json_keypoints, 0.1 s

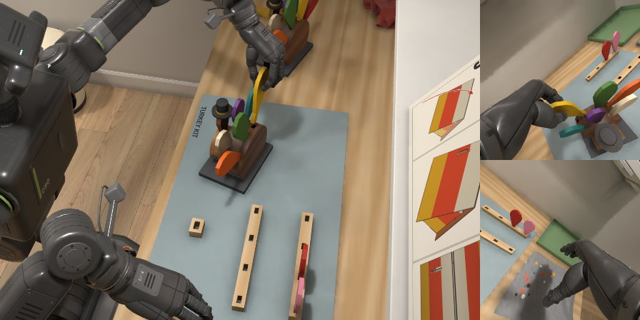R 464 -301 292, 0 0 -100, 100 0 0, 96, tips 15 -12 123, 21 106 124, 4 106 125, -13 107 122, -28 104 102. L 517 268 251, -3 -15 -99, -96 29 -1, 6, tips 14 -36 125, 21 -57 125, 4 -57 126, -10 -40 66, -21 -39 60. Base. Camera 634 -600 1073, -12 61 -78, 98 19 0
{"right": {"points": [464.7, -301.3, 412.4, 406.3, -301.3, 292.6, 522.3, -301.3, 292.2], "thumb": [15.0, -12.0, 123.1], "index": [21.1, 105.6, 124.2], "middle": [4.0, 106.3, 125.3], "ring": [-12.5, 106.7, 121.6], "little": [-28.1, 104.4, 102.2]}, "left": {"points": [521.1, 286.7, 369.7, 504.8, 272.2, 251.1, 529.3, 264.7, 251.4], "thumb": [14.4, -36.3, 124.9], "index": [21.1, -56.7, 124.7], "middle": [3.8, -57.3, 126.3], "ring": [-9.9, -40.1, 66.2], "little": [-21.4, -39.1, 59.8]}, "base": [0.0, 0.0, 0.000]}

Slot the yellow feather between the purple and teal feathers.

{"right": {"points": [464.9, -301.4, 412.3, 406.5, -301.3, 292.5, 522.5, -301.2, 292.1]}, "left": {"points": [521.1, 284.7, 368.8, 507.7, 270.8, 249.9, 526.9, 265.2, 250.1], "thumb": [14.2, -41.9, 123.3], "index": [20.9, -53.6, 123.6], "middle": [3.9, -55.3, 125.4], "ring": [-10.0, -40.4, 66.6], "little": [-21.1, -39.1, 60.4]}, "base": [0.2, 0.0, 0.000]}
